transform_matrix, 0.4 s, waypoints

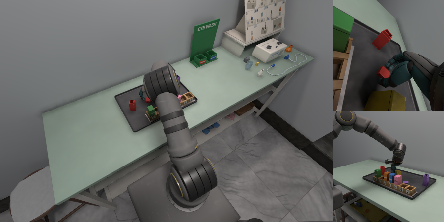R 548 -88 22, 0 0 -100, 61 79 0, 38, tips 13 14 105, 17 65 105, 3 65 106. Base. Camera 3 120 667, 51 -31 -80, -52 -86 0
matrix: -0.793 0.609 0.000 0.548 0.609 0.793 -0.001 -0.088 0.000 -0.001 -1.000 0.022; gripper: 0.038; thumb: 0.013 0.014 0.105; index: 0.017 0.065 0.105; middle: 0.003 0.065 0.106
base: 0.000 0.000 0.000

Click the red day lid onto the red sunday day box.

matrix: -0.793 0.609 0.001 0.547 0.609 0.793 -0.001 -0.088 -0.002 0.000 -1.000 0.016; gripper: 0.034; thumb: 0.013 0.018 0.105; index: 0.018 0.063 0.106; middle: 0.003 0.062 0.106
